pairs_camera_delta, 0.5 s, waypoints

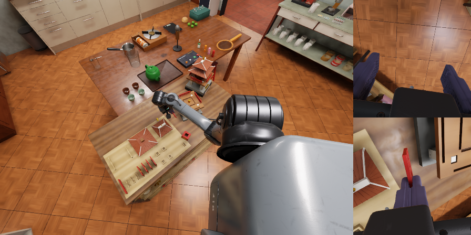R -32 -43 961, 31 30 90, 83 -55 -10, 4. L -244 813 392, 0 50 87, 18 -85 49, 94. Base. Head -80 60. Camera 1772, 0 -50 -87

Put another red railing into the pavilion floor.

R: position x=+49 y=-62 z=+48 rotation rx=+2.6 ry=+3.4 rz=+0.3 grip=-4 | L: position x=+0 y=+0 z=+0 | base forward=+0 left=+0 turn_left=+0.0 | head pan=+0.1 tilt=+0.0
